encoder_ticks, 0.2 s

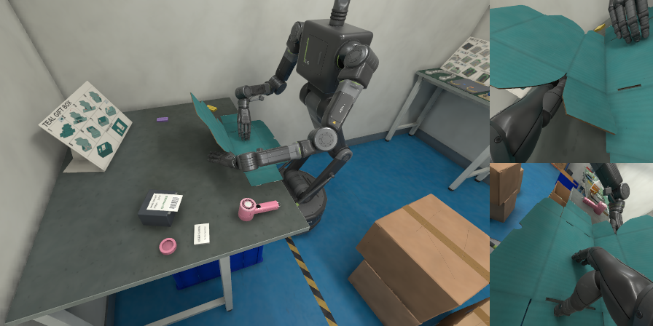R joints 8 18 -23 102 49 -76 -50, 358 -79 815, 2 3 -100, 25 97 3, 96, tips 15 -11 123, 21 106 124, 5 108 125, -12 107 122, -28 104 102. L joints 36 24 -34 55 90 -54 -75, 546 161 805, 12 -25 -96, -43 86 -28, 27, tips 56 -105 72, 26 -140 101, 4 -154 102, -18 -145 97, -39 -121 88. Torso joints 391. Base. Camera 734 919 1569, -25 -69 -68, -94 33 2
2137,2250,1784,3212,2601,1184,1479,96,15,-11,123,21,106,124,5,108,125,-12,107,122,-28,104,102,2453,2327,1658,2674,3074,1433,1197,27,56,-105,72,26,-140,101,4,-154,102,-18,-145,97,-39,-121,88,391,0,0,2048

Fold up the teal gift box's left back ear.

2135,2247,1778,3195,2599,1190,1469,87,15,-6,124,21,105,124,5,109,126,-13,107,122,-28,105,103,2464,2290,1670,2589,3071,1475,1163,29,59,-103,74,27,-142,98,4,-154,102,-18,-145,97,-40,-123,86,390,0,0,2048
